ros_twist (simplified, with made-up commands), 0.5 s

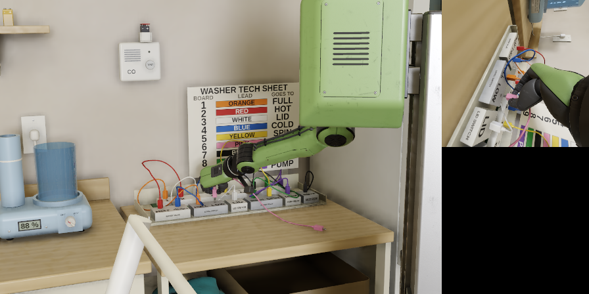R 454 -649 72, 16 -78 -60, 98 22 -2, 2, tips 16 33 124, 16 57 126, 6 44 66, -10 42 59. Base. Camera 28 1054 542, 23 -96 -19, -97 -23 -1

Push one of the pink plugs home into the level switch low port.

twist: {linear: {x: -0.001, y: -0.002, z: -0.020}, angular: {x: 0.00, y: 0.00, z: 0.01}}
gripper: {position: 0.000}
thumb: {thumb_x: 0.000, thumb_y: 0.000, thumb_z: 0.000}
index: {index_x: 0.000, index_y: 0.000, index_z: 0.000}
middle: {middle_x: 0.000, middle_y: 0.000, middle_z: 0.000}
ring: {ring_x: 0.000, ring_y: 0.000, ring_z: 0.000}
cmd_vel: {linear: {x: 0.000, y: 0.000}, angular: {z: 0.000}}
